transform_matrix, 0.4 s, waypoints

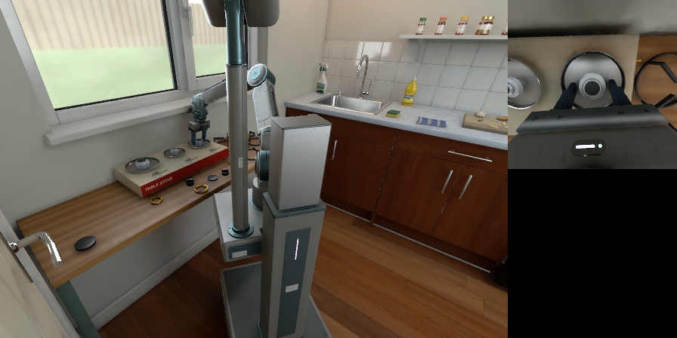R 577 241 95, 13 12 -98, 63 -77 -1, 61. Base. Camera -701 273 605, 85 -23 -48, -26 -97 0
matrix: 0.762 0.634 0.132 0.577 0.622 -0.773 0.123 0.241 0.180 -0.012 -0.984 0.095; gripper: 0.061
base: 0.000 0.000 0.000

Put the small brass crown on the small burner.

matrix: 0.763 0.633 0.133 0.568 0.621 -0.774 0.123 0.228 0.181 -0.012 -0.983 0.131
